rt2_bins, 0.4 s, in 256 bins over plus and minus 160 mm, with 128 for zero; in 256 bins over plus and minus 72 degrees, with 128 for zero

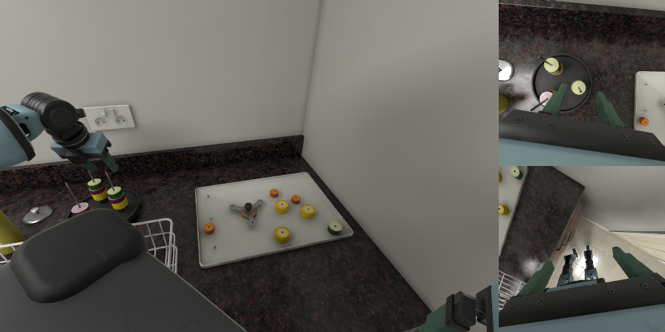R 261 -111 277, 18 0 -98, 0 -100 0, 110. L 269 702 191, 29 21 -93, 60 -80 1, 54. Base. Head 35 34. Camera 76 51 554, 68 47 -56, 57 -82 0

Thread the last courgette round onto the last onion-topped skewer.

0 128 128 128 128 128 128 0 152 84 147 128 128 128 130 128 128 128 128 128
